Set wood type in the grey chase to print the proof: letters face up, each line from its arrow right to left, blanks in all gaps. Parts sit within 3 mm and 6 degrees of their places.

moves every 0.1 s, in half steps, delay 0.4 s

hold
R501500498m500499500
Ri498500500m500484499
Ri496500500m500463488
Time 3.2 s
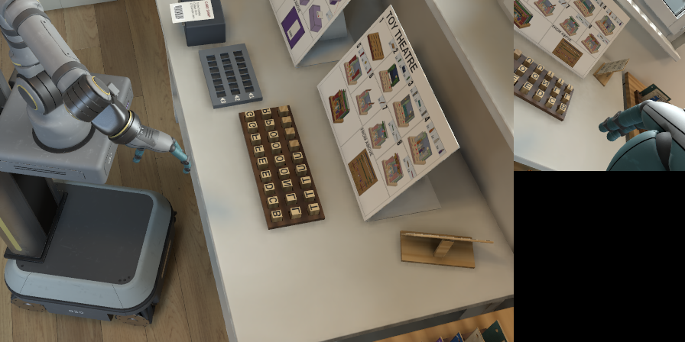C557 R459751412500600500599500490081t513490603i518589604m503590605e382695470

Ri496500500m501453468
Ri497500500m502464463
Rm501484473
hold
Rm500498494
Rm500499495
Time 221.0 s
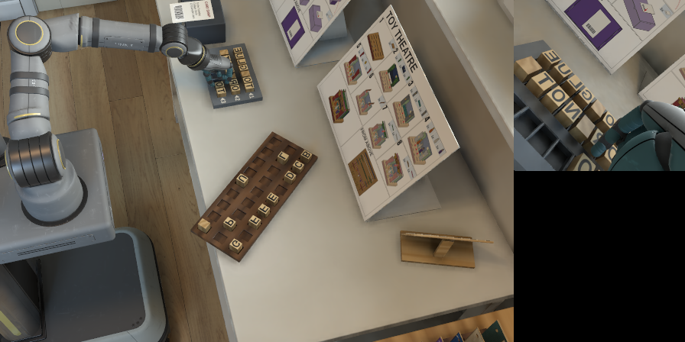C557 R480805513501600500596499529015t513520604i513559605m506537557e381744482

R495496363499532502500e479488489
R496498357499534502500
R495500354500534500500
R495500354500534500500
R494502352499534502500e502486494
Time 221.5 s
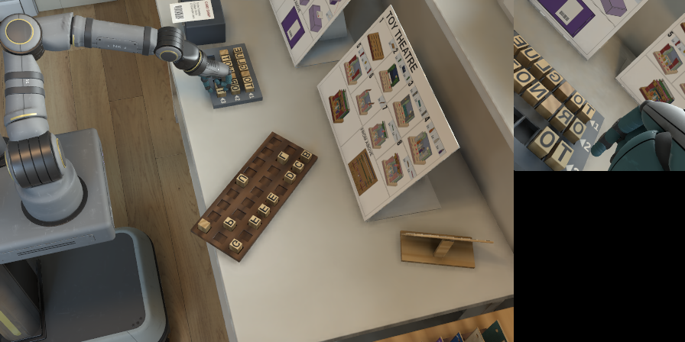C557 R480800502501600501598499521015t513520604i513559605m505536561e378740479

R494500352499534502500
R495500352499536502500
R495500354497536501500
R495500354498534499500
R493500353498534499500e545482495
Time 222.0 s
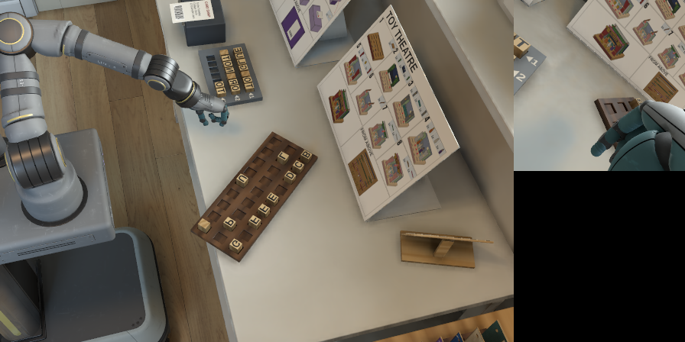C557 R479800472501600501600499496015t513520604i513559605m505536562e376737477

R493502353500534500500e556480496
R495502352499534502500
R495506354499534502500
R495510359499534502500
R495516385500530500500
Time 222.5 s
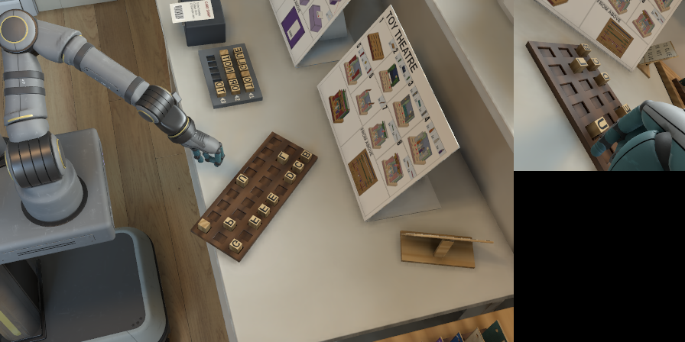C557 R478800446501600501597500476015t513520604i513559605m505536562e382733476

R497518416498524499500
R498514449
hold
R500504489
hold
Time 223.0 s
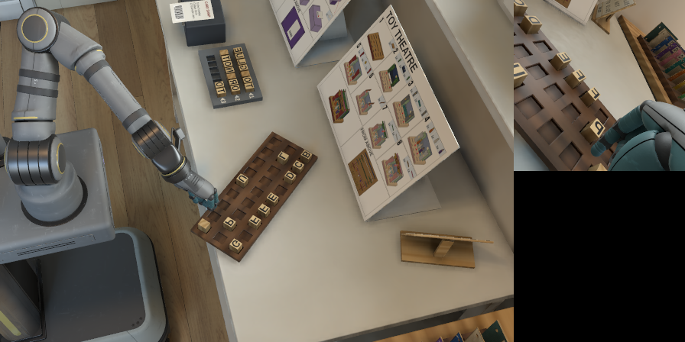C557 R477801416500600501588500452015t513520604i513559605m505536562e396728473

hold
hold
hold
hold
R502500501
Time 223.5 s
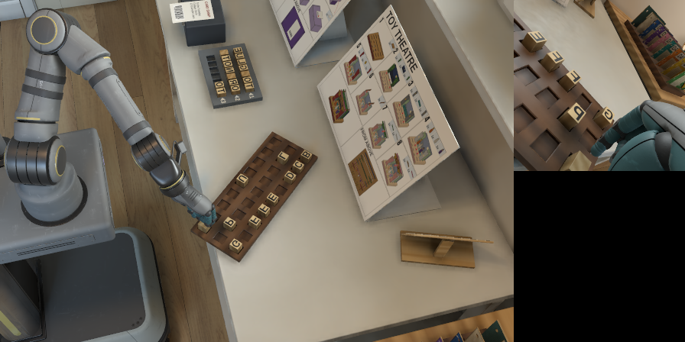C557 R477803409500600500585500447015t513520604i513559605m505536562e401727471

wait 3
R508508497502502501500t500499500i500501500
R510516496
R511520494
R509520495
R505516498
R503512499
R501508498
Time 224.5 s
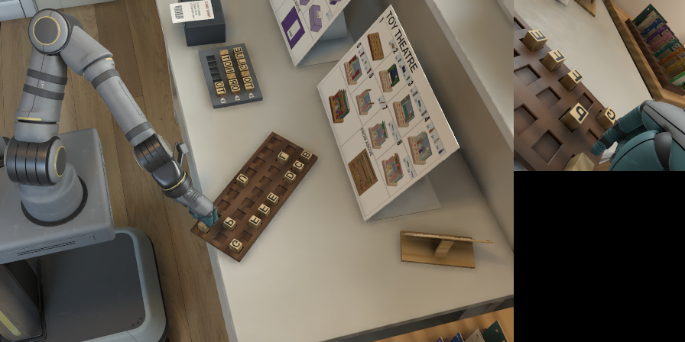C557 R478804409500600500584500446016t513520604i513560605m505536562e402727471

hold
hold
hold
hold
Rt500505500i500495500
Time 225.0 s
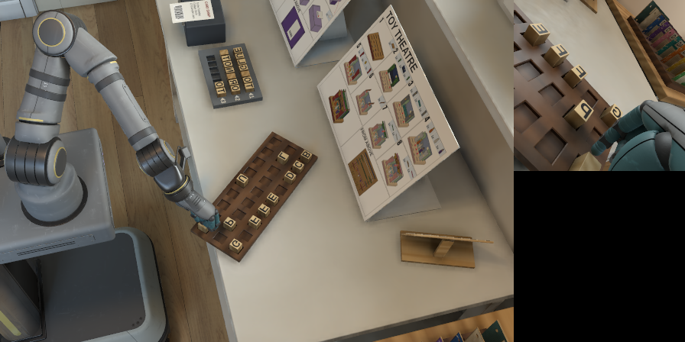C557 R478807409500600500584500446016t513519604i513560605m505536562e404726469

hold
Ri500495500
Rt500504500i500494500
Rt500501500i500497500
Rt501505499i501494498m500500499
Rt501509497i502491496m500500497
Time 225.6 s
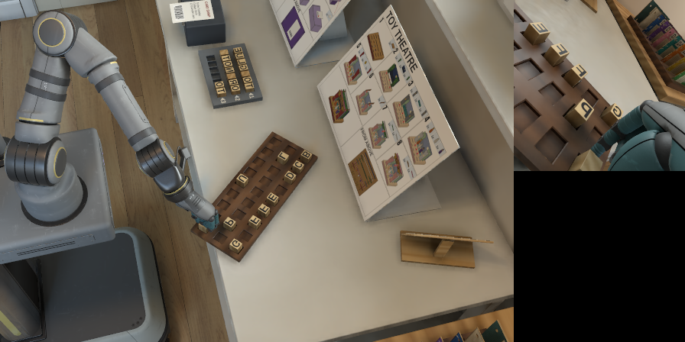C557 R478807409500600501584500446011t513523604i513556606m505536562e405725469

Rt501511497i501490497
R500494500t501511497i501490497m500500497
R500484500m500500497
R501470503
R500456504m500500497
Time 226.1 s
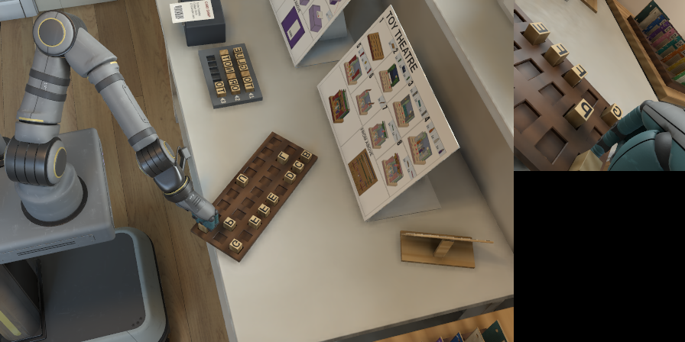C557 R478807409500600501584500446009t513524604i513554605m505537561e405725469

R502452520498496499500
R501458544496490498500e450528531
R502472577494482498500m500500498e433534535
R500486607493476497500e418542535
R501494626493472495500e409544531
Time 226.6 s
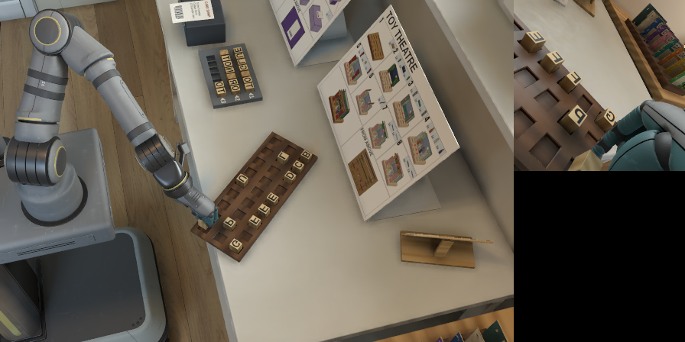C557 R478803409500600500584500446009t513524604i513554605m505537557e403726470

R499498634493470495500m500501498
R500500639493470495500
R500500639493470495500
R500500639493470495500
R500500639491468496500e441544505
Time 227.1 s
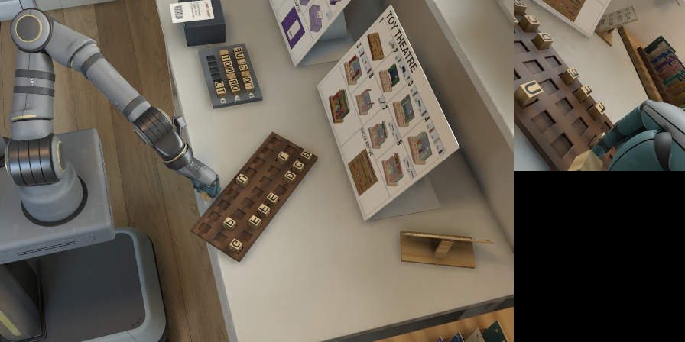C557 R478798427503600496591496458009t513524604i513554605m505537554e390733477

R499500641491468496500e448544504
R499500641493468495500e457542504
R499500641493470495500
R500500639493470495500
R500500639493470495500
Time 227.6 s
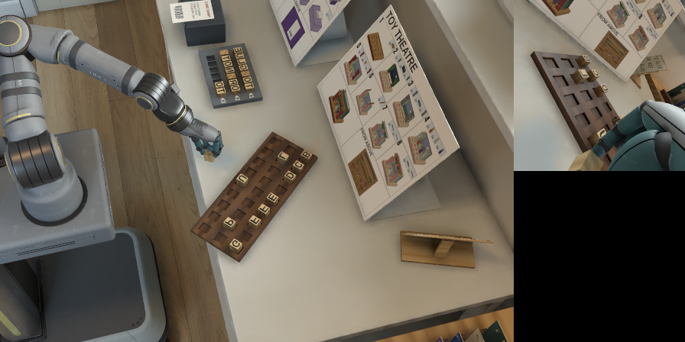C557 R478798454507599492597491478009t513524604i513554605m505538553e375741479

R500500639493470495500
R500500639493470495500e499528508
R500500639493468495500e506532511
R500502639493468497500
R500506639493468497500
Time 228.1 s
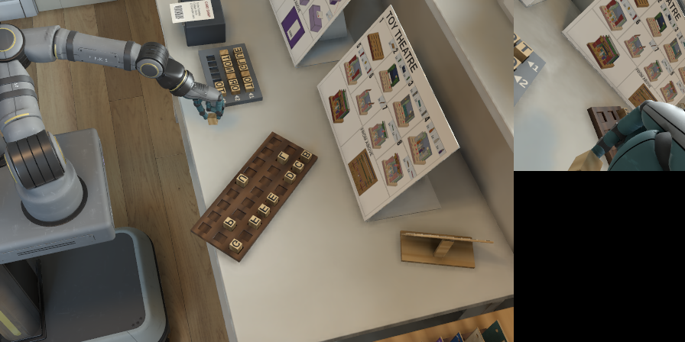C557 R478798481513598488599487499009t513524604i513554605m505538553e368749480

R500510622493472495500
R499514595495476496500
R498514560497484497500
R500508530498490499500
R501504513
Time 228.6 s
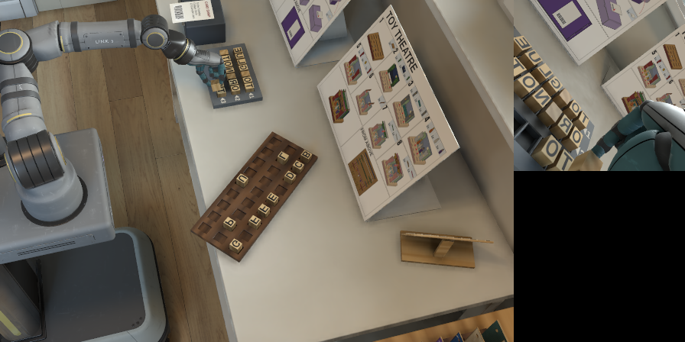C557 R478798509518597486597485520009t513524604i513554605m505538553e369755482

hold
hold
hold
hold
hold
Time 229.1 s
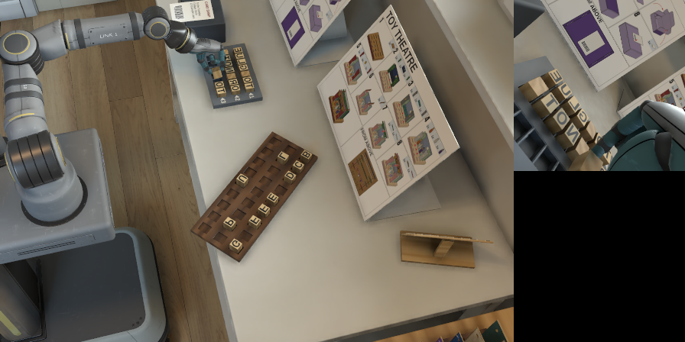C557 R477801519521597485594484529009t513524604i513554605m505538553e372757483

R502498496t500511497
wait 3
R502510496
R502520494
R502526494
R503524497
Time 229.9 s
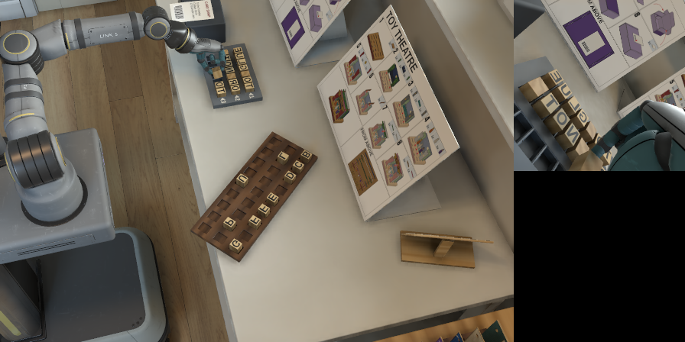C557 R477800519521597485594484529009t512524604i513554605m505538553e372757483

R500520500
R497514501504502502500
R500512500509502510500e508494501
R504512495517500522500
R510514491522500531500
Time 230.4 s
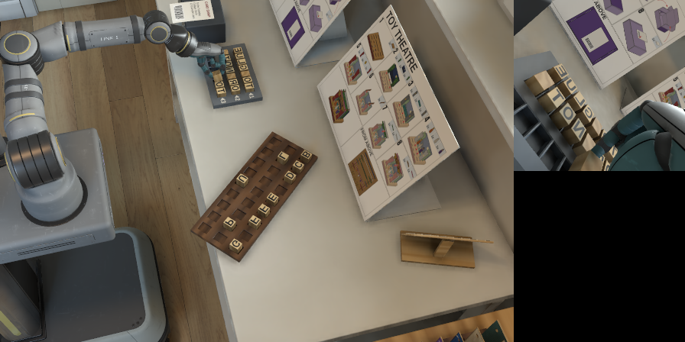C557 R477804518521597485594484529009t512524604i513554605m505538553e372758483

R514514488526500537500
R513510490521500528500
hold
hold
R501500498
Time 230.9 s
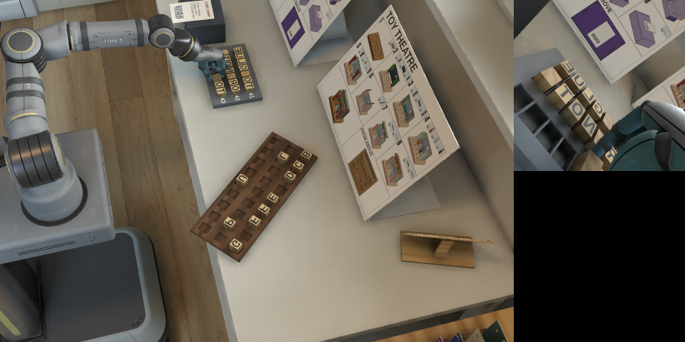C557 R477807519515598490595489528009t512524604i513554605m505538553e375755484

hold
hold
Rt501505499i501495499
Rt500499500i500499500
Ri500501500
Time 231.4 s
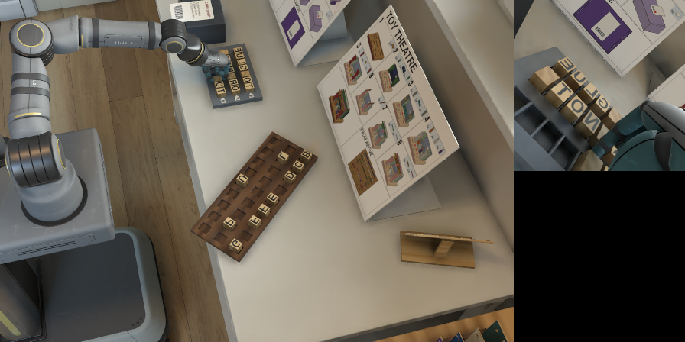C557 R478808518500600500596500528009t512524604i513554605m505538553e381748483

Rt500498500i500502500
Rt500498500
Ri500501500
hold
Ri500501500
Rm500499503
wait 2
R503488499i500501500
R501478498
R502464494m500500501
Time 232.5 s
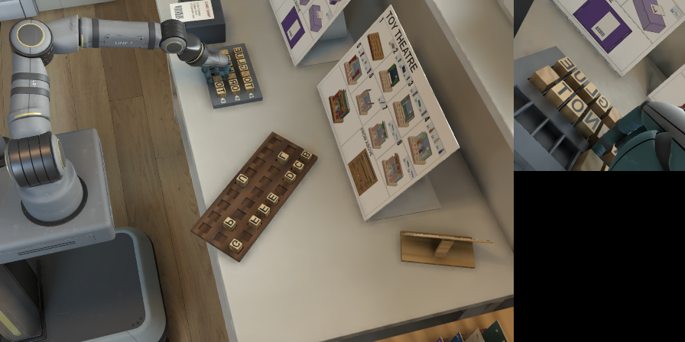C557 R478808518500600500596500528013t512521604i513557605m505537553e381748483

R503458488m500500503
R507460464500506500500m500500505e492484492
R509468432500514500500t500499500m500500502e490488493
R515478398500522500500m500500502
R518488371500526500500m500500502
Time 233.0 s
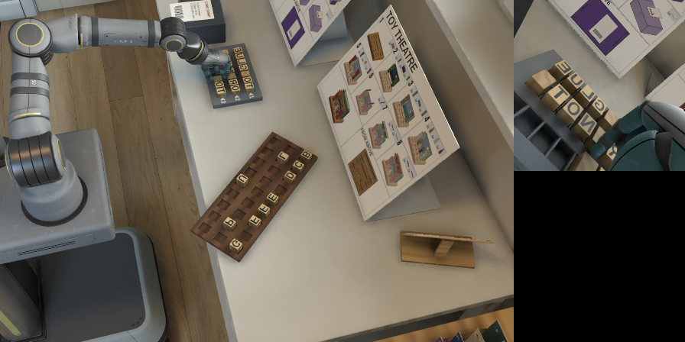C557 R478806518500600501596500528014t512521604i513558605m505537556e380747483

R520496356500530500500
R521498348500530500500m500500502e507476490
R520500346499530502500e514480493
R520500346499530502500
R520502346499530502500
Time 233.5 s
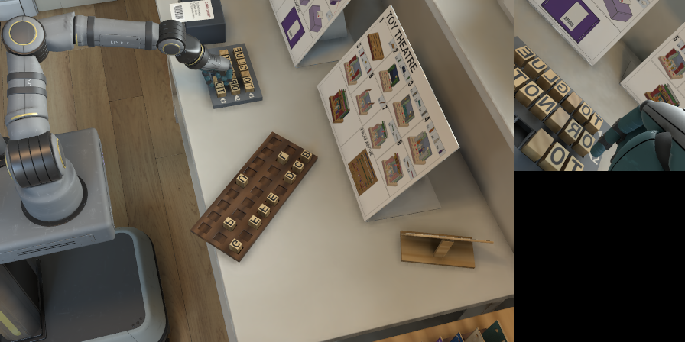C557 R480800504500600501598500519014t512520604i513558605m505536560e379743481

R520502346500530500500
R520502346498530499500e546480494
R520500346498530499500e555482493
R520500346497530501500e564484493
R520500346499532502500e573480486
